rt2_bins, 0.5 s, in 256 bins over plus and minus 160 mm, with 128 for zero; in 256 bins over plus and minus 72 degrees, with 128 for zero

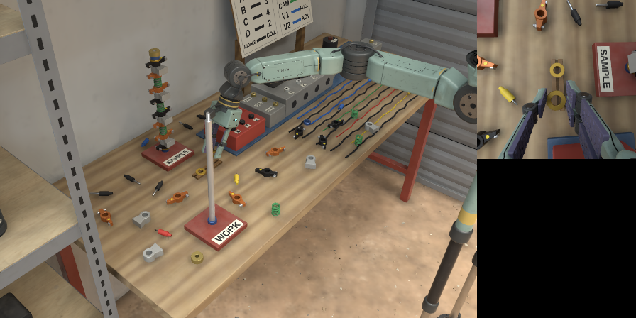R 751 490 788, 0 38 -92, 99 14 6, 30. Base. Camera -232 1190 1674, 62 -50 -61, -63 -78 0

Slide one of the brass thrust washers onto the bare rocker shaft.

0 81 150 220 131 128 100 199 128 128 128
